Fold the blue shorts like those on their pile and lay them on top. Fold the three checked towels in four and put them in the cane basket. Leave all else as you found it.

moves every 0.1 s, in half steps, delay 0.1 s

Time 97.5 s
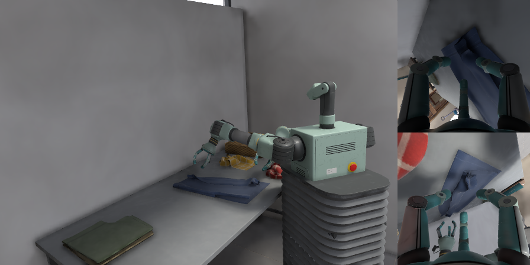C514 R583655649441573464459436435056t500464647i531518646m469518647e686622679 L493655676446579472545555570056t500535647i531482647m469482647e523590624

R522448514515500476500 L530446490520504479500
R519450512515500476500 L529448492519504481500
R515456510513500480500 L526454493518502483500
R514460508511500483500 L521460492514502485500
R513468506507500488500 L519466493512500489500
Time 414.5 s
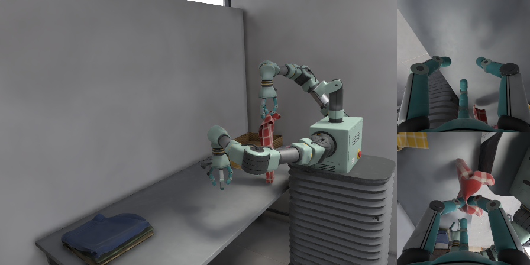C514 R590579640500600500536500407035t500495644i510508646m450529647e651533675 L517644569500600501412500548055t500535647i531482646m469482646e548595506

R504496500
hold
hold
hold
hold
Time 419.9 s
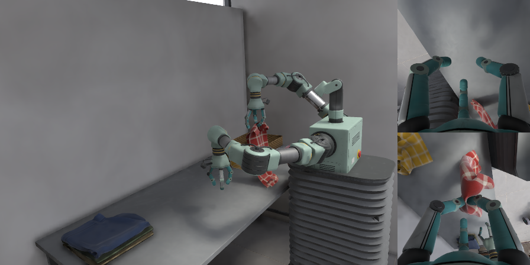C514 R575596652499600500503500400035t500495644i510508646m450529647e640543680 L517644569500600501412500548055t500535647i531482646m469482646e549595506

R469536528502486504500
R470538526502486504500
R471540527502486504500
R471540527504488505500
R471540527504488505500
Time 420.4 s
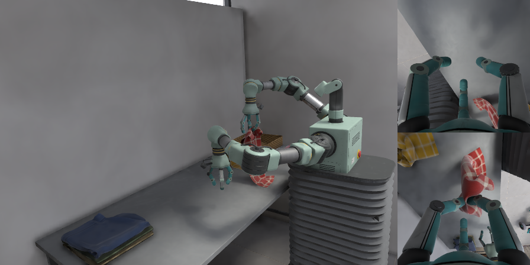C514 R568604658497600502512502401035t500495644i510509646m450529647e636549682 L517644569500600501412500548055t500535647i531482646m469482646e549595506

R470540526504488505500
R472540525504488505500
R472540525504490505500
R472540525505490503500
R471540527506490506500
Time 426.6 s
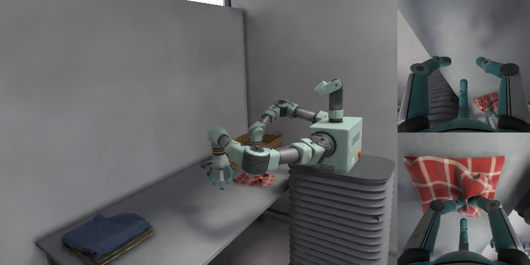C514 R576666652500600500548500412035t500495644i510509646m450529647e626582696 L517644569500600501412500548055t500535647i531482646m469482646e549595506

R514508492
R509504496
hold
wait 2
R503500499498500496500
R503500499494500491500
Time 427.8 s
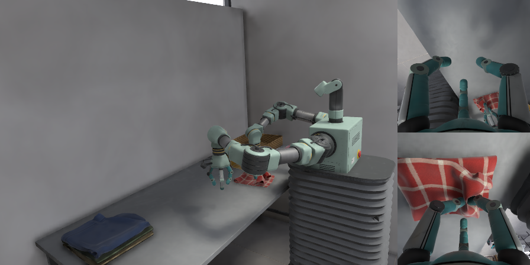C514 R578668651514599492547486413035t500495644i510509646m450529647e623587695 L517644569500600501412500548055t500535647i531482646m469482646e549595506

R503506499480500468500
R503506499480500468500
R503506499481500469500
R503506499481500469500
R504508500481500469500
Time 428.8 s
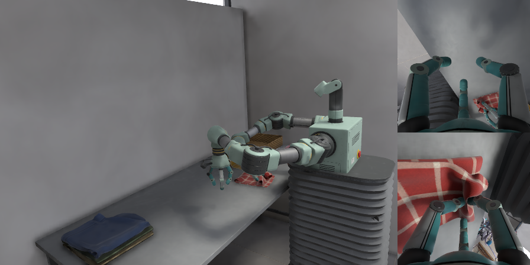C514 R579671650549582470534451420035t500496644i510509646m450529647e615599686 L517644569500600501412500548055t500535647i531482646m469482646e549595506

hold
hold
Rt500484501i512503500
hold
Rt500482502i512505501
Rt500479502i514508501
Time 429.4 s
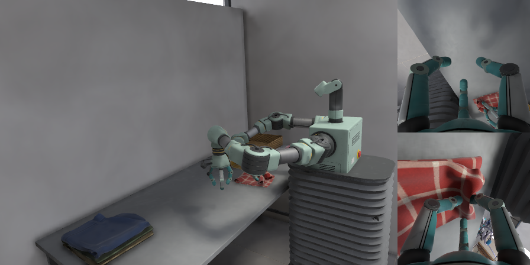C514 R579671650549582470534451420049t500482645i518510646m450529647e615599686 L517644569500600501412500548055t500535647i531482646m469482646e549595506

Rt500483501i513508501
hold
Rt500496500i505503500
hold
hold
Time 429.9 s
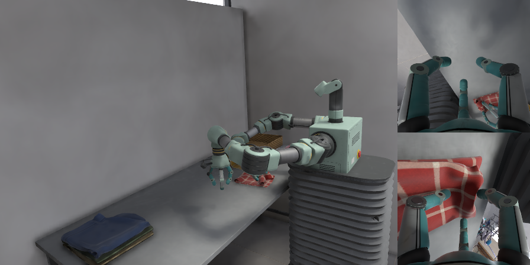C514 R579671650549582470534451420073t500463646i532519647m450529647e615599686 L517644569500600501412500548055t500535647i531482646m469482646e549595506

R502490501501500506500t500496500i503502500m504498500
R495480504504502512500m510494500
R487464509508502521500m510494500
R481456512510502530500m510494500
R475458513511502535500t500503500i497498500m502499500
R471468513513502536500t500508499i490494498m507496499
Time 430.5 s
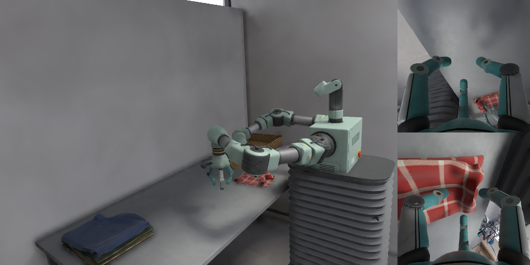C514 R576666652537589474540460418068t500460646i534520647m461522647e618592690 L517644569500600501412500548055t500535647i531482646m469482646e549595506

R468480513513502536500t500501500i500499500m502499500
R465490514513504536500t500496500i504502500m503498500
R463494514512504538500
R462496516512504538500
R460500515512502538500
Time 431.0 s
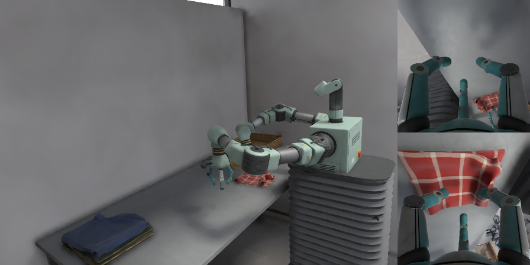C514 R567664655512598482546478414066t500459646i535520646m464520646e623588694 L517644569500600501412500548055t500535647i531482646m469482646e549595506

R460504515511502535500
R467518512511502528500
R475530510509502520500
R487528506
R494516501504500505500
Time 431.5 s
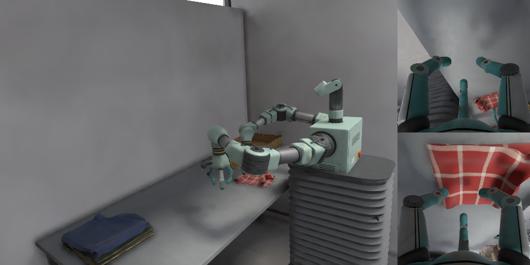C514 R560668658494599489548493412066t500459646i535520646m464520646e624589696 L517644569500600501412500548055t500535647i531482646m469482646e549595506

R500504500
hold
hold
hold
R503508499
R503520499
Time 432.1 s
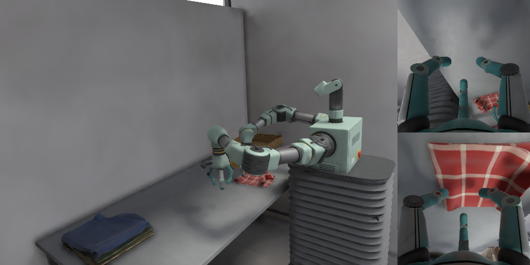C514 R559669658493599490548494412066t500459646i535520646m464520646e623589696 L517644569500600501412500548055t500535647i531482646m469482646e549595506

R503532499
R503536499
R503538499
R503536499
R503528499
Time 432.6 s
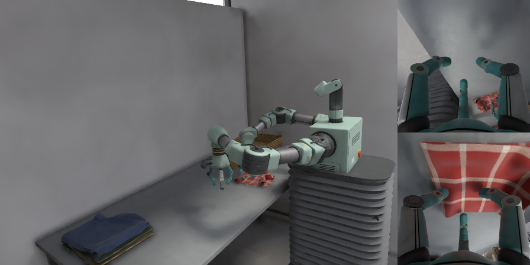C514 R559675657494599490548494412066t500459646i535520646m464520646e622594696 L517644569500600501412500548055t500535647i531482646m469482646e549595506

R501520498
Rt500500501i500500501
R503512499
R503510499t500499501
R503508499t500499501i500499502
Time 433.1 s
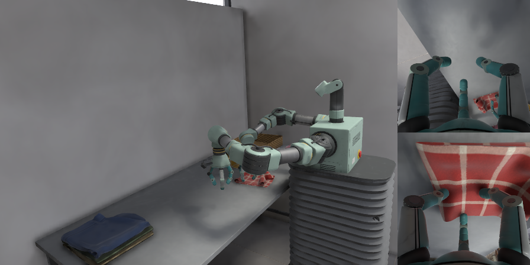C514 R559676658493599491547495412066t500460646i535521646m464520646e622595695 L517644569500600501412500548055t500535647i531482646m469482646e548595506

hold
Rt500498501
hold
hold
Rt500518501i489493501m489507500
Ri487492500
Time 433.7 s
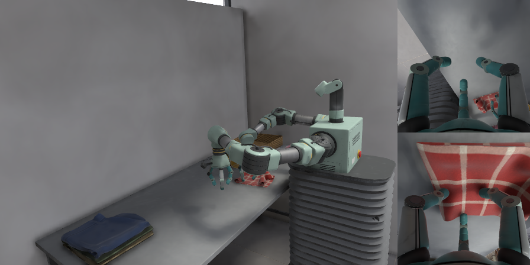C514 R559676658494599490547495412064t500463647i534520647m462521647e622594695 L517644569500600501412500548055t500535647i531482646m469482646e548595506

R504510498t500520499i486491499
Rt500521496i486491498
Rt500521494i486491497m498501500
Rt500519494i487492497
Ri487491496
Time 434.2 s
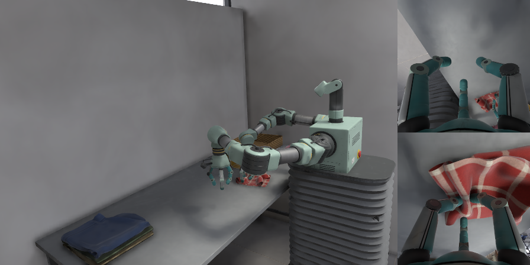C514 R559677658494599490548494412036t500495643i515510645m454527647e622595695 L517644569500600501412500548055t500535647i531482646m469482646e549595506

Ri487491495
Ri486490495
Ri486490494
hold
Ri486489493
Ri486489493
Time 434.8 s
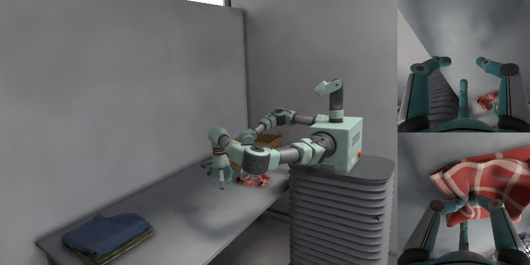C514 R559677658494599490548494412033t500496643i512510646m453527647e622595695 L517644569500600501412500548055t500535647i531482646m469482646e549595506

hold
R503496499500500500500
R503490499501500498500
R504480498504500498500
R505464496507500497500
R507450497509500496500
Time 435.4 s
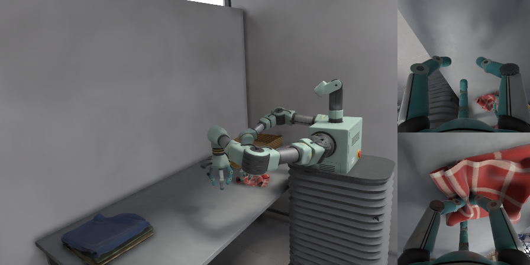C514 R559675657495599491548495412033t500496644i511510646m453527647e622593695 L517644569500600500412500548055t500535647i531482646m469482646e549595506

R507442497509500496500
R508442495508498495500
R508442495507498497500
R510442495505500496500
R513442494504500498500
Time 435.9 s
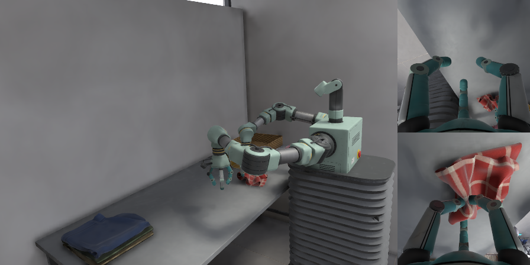C514 R560664657497600497548498412033t500496644i511510647m453527647e621584691 L517644569500600501412500548055t500535647i531482646m469482646e549595506

R517442492504500498500
R518444490504500498500
R518448490504500498500
R515458491
R511472493
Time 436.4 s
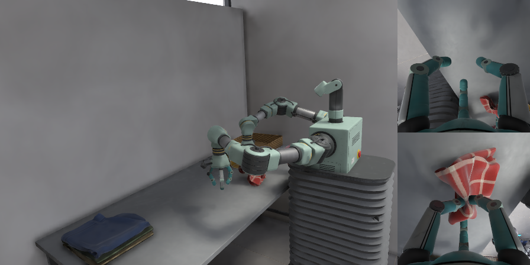C514 R563654655499600499548500412033t500496644i511510647m453527647e623576690 L517644569500600501412500548055t500535647i531482646m469482646e549595506

R507484497501500498500
hold
hold
hold
R504494500500498500500
R504488500500496500500
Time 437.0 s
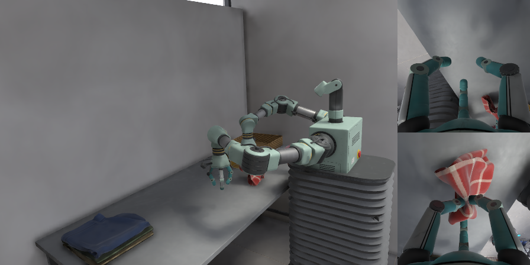C514 R564652655500600500548500412033t500496644i511510647m453527647e623575689 L517644569500600501412500548055t500535647i531482646m469482646e549595506

R504482500500492500500
R504478500499490502500
R506476501499488502500
R508472503502486501500
R508468503502484501500
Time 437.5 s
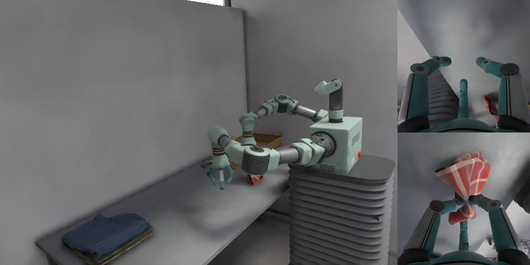C514 R564649655500600499553500415033t500496644i511510647m453527647e624573689 L517644569500600501412500548055t500535647i531482646m469482646e549595506

R509462501500482500500
R511460502500480500500
R510458504500476500500
R510456506500474500500
R512454507500472500500
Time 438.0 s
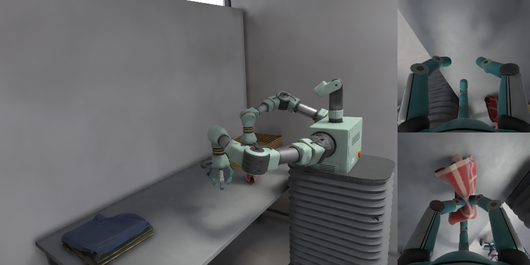C514 R565642655500600500564500423033t500496644i511510647m453527647e627568689 L517644569500600501412500548055t500535647i531482646m469482646e549595506

R512456507500472500500
R514456508500470500500
R513462510500464500500
R513462513500458500500
R514466516502452501500
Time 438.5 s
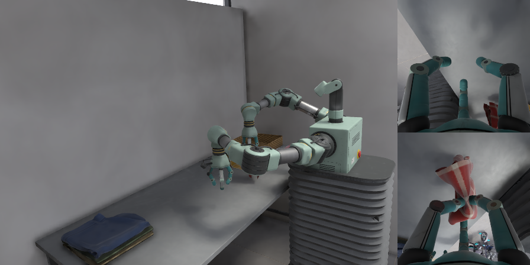C514 R567633657500600500579500439033t500496644i511510646m453527647e630564690 L517644569500600501412500548055t500535647i531482646m469482646e549595506

R515466517500450500500
R517468518500450500500
R519468519500450500500
R519470522500450500500
R521470523500448500500
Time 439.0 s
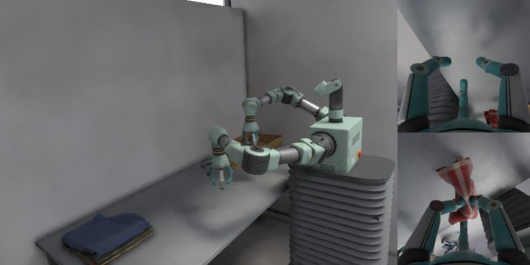C514 R570627661500600500595500469033t500496644i511510646m453527647e634560692 L517644569500600501412500548055t500535647i531482646m469482646e549595506

R520472524500448500500
R522472525500450500500
R522474525502450501500
R524476527502450501500
R524476529500448500500
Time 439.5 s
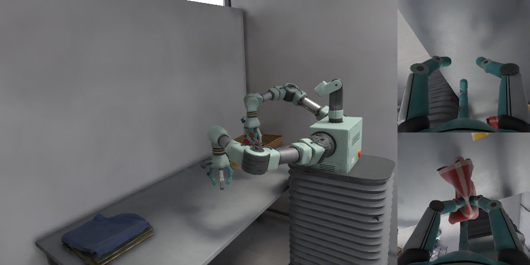C514 R573622666500600500600500505033t500496644i510511646m453527647e639557694 L517644569500600501412500548055t500535647i531482646m469482646e549595506

R524478529500450500500
R523480531500450500500
R524482529500450500500
R524486529500448500500
R524486529501448498500
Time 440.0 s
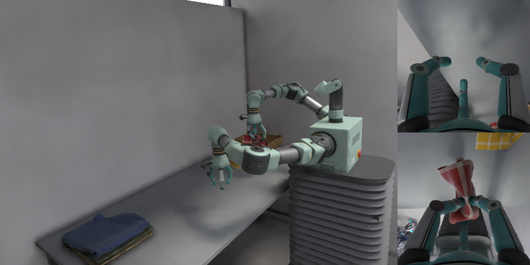C514 R577619671499600500592500539033t500496644i510511646m453527647e644556698 L517644569500600501412500548055t500535647i531482646m469482646e549595506

R523490531503450499500
R523490531504450500500
R522492533504450500500
R522492533506450501500
R522492537506450501500
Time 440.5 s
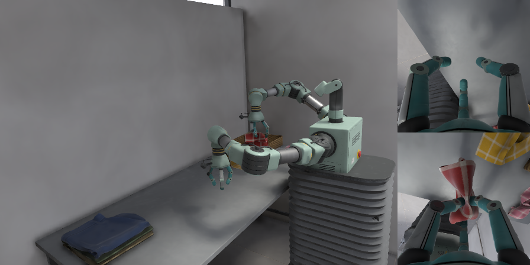C514 R581617678499600502573499569033t500496644i510511646m453527647e649555701 L517644569500600501412500548055t500535647i531482646m469482646e549595506

R522492537506452501500
R519492540506452501500
R518492539506452501500
R517494541506450501500
R517494544504450500500
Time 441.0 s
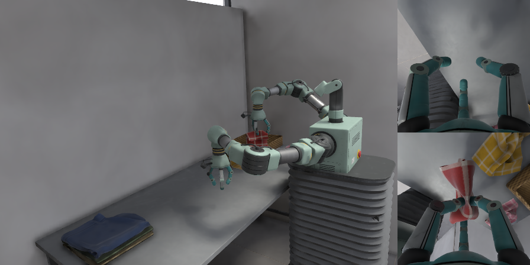C514 R585616686497600505545496589033t500496644i509511646m453527647e654554704 L517644569500600501412500548055t500535647i531482646m469482646e549595506

R516494546504450500500
R518494547506450501500
R516494546505452503500
R516494546505454503500
R515496545506456501500
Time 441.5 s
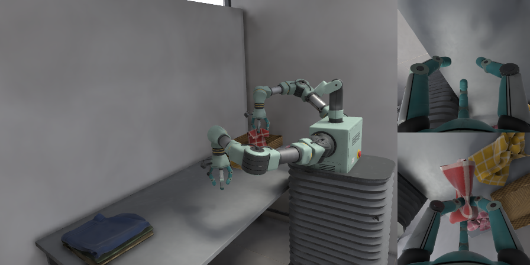C514 R587615695494600508512493599033t500496644i509511646m453527647e660555708 L517644569500600501412500548055t500535647i531482646m469482646e549595506

R515496545506458501500
R512496541504462500500
R513496536504466500500
R510496532503470502500
R510498530503472502500
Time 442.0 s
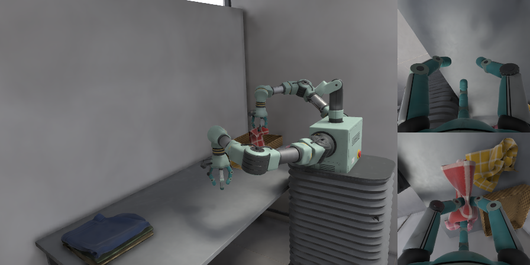C514 R589615703491599509485490598033t500496644i509511646m453527647e665556711 L517644569500600501412500548055t500535647i531482646m469482646e549595506

R510498525503476502500
R510498522503480499500
R507498519503484499500
R506496513502486501500
R504496509
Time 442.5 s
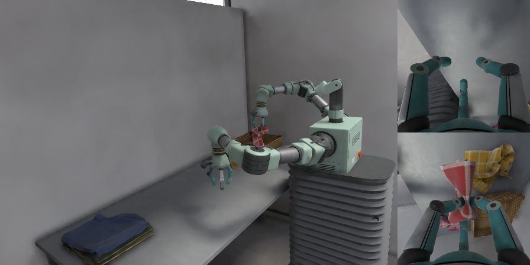C514 R590615708489599509470488595033t500496644i509512646m453527647e667557712 L517644569500600501412500548055t500535647i531482646m469482646e549595506

R504498505
hold
R504498500
hold
hold
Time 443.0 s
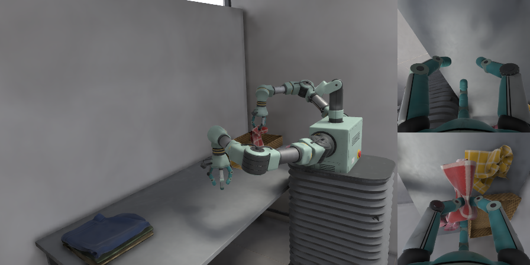C514 R590615709488599509467488594033t500496644i509512646m453527647e668557712 L517644569500600501412500548055t500535647i531482646m469482646e549595506

hold
hold
B500498500
B501491500
B503480501
B505467502
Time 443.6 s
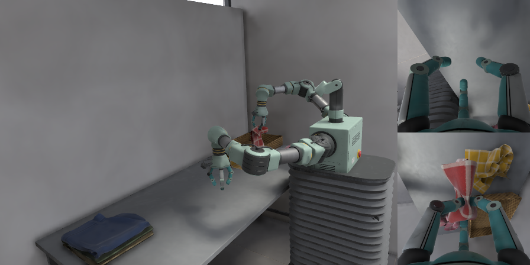C514 R592614710489599509467487594033t500496644i509512646m453527647e670557715 L519644570501600501412500547055t500535647i531482646m469482646e550595509

B506454503
B507444503
B508437503
B508432503
B509430503
